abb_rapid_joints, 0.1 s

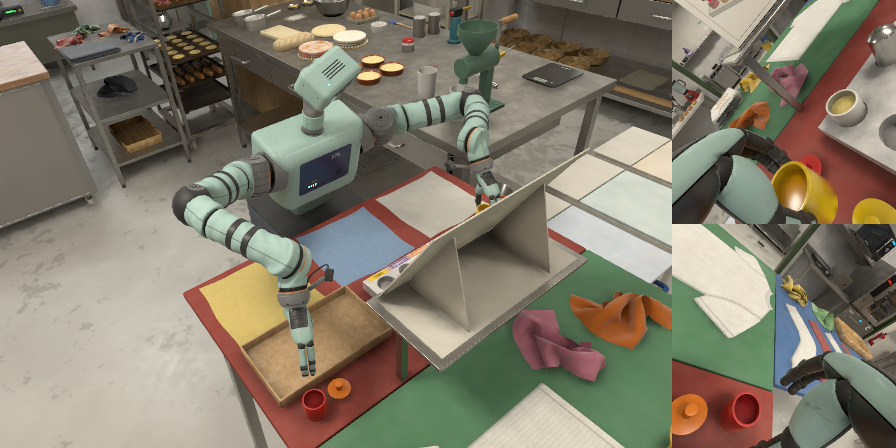R joints 121 80 -107 82 -119 73 -139, 652 -411 989, 0 0 -100, 87 -50 0, 66, tips 13 1 105, 18 79 105, 4 79 105. L joints 75 87 -48 120 95 -80 70, 534 268 947, 0 1 -100, -99 16 0, 43, tips 12 -8 104, 20 -64 106, 5 -64 105. Torso joints 154. Base. Camera 1230 -691 1828, -66 43 -62, 59 80 -7
T_ROB_R: MoveAbsJ [120.6,80.1,-106.6,82.1,-119.0,72.9,-139.1], vmax, fine, tool0;
T_ROB_R: g_MoveTo 65.6;
T_ROB_R: Set_thumb [12.8,0.6,104.6];
T_ROB_R: Set_index [17.5,79.0,105.4];
T_ROB_R: Set_middle [3.5,78.6,105.4];
T_ROB_L: MoveAbsJ [74.6,87.4,-48.4,120.4,95.2,-79.8,70.3], vmax, fine, tool0;
T_ROB_L: g_MoveTo 43.0;
T_ROB_L: Set_thumb [12.4,-8.3,104.5];
T_ROB_L: Set_index [19.8,-63.8,105.5];
T_ROB_L: Set_middle [5.2,-63.9,105.0];
Set_torso [153.8];
Set_base [0.0,0.0,0.0];

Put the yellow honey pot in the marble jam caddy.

T_ROB_R: g_MoveTo 65.8;
T_ROB_R: Set_thumb [13.0,0.5,104.3];
T_ROB_R: Set_index [17.6,79.1,105.4];
T_ROB_R: Set_middle [3.5,77.8,105.4];
T_ROB_L: MoveAbsJ [77.3,83.4,-49.4,124.4,94.7,-83.4,76.0], vmax, fine, tool0;
T_ROB_L: g_MoveTo 28.0;
T_ROB_L: Set_thumb [13.1,-27.0,101.8];
T_ROB_L: Set_index [18.8,-54.8,104.1];
T_ROB_L: Set_middle [5.1,-54.8,102.6];
Set_base [0.1,0.0,0.0];
